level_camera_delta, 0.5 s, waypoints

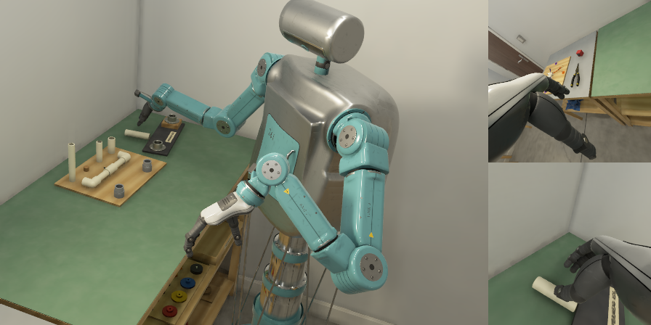R -292 911 1912, -46 89 4, 5 -2 100, 38, tips 15 21 124, 21 73 126, 4 73 125. L 31 724 926, 0 100 0, 93 0 38, 96, tips 15 12 123, 21 -106 124, 4 -106 125. Base. Camera 988, 6 48 87, 99 -13 0

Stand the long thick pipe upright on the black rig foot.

R491515493499508505500i500500500m500500500 L500500500 B500500500
